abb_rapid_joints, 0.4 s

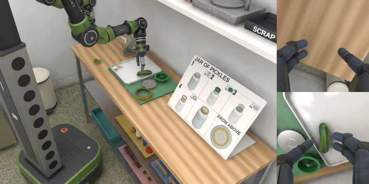R joints 9 10 76 -35 -106 -63, 472 -348 82, 0 0 -100, 64 76 0, 38, tips 0 -28 145, 12 26 146, -12 26 146. L joints 0 30 45 12 -113 -8, 559 165 78, 3 -27 -96, -100 3 -4, 60, tips 0 39 145, 12 -38 147, -12 -38 147. Torso joints 767. Base. Camera -541 -1151 934, 60 49 -63, 63 -78 -1
T_ROB_R: MoveAbsJ [9.5,9.9,76.5,-35.2,-106.1,-63.2], vmax, fine, tool0;
T_ROB_R: g_MoveTo 37.6;
T_ROB_R: Set_thumb [0.0,-28.2,145.5];
T_ROB_R: Set_index [11.5,26.4,146.4];
T_ROB_R: Set_middle [-11.5,26.5,146.5];
T_ROB_L: MoveAbsJ [0.3,29.7,45.3,11.6,-113.3,-7.5], vmax, fine, tool0;
T_ROB_L: g_MoveTo 60.1;
T_ROB_L: Set_thumb [0.0,39.1,145.4];
T_ROB_L: Set_index [11.5,-38.1,146.8];
T_ROB_L: Set_middle [-11.5,-38.1,146.8];
Set_torso [767.2];
Set_base [0.0,0.0,0.0];

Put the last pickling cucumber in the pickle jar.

T_ROB_R: MoveAbsJ [8.6,10.7,69.6,-35.3,-99.4,-62.2], vmax, fine, tool0;
T_ROB_R: g_MoveTo 34.5;
T_ROB_R: Set_thumb [0.0,-27.0,145.5];
T_ROB_R: Set_index [11.5,25.4,146.4];
T_ROB_R: Set_middle [-11.5,25.7,146.4];
T_ROB_L: MoveAbsJ [0.3,29.7,45.2,11.6,-113.3,-7.5], vmax, fine, tool0;
T_ROB_L: g_MoveTo 60.6;
T_ROB_L: Set_thumb [0.0,39.4,145.4];
T_ROB_L: Set_index [11.5,-38.4,146.8];
T_ROB_L: Set_middle [-11.5,-38.4,146.8];
Set_base [0.1,-0.1,0.0];
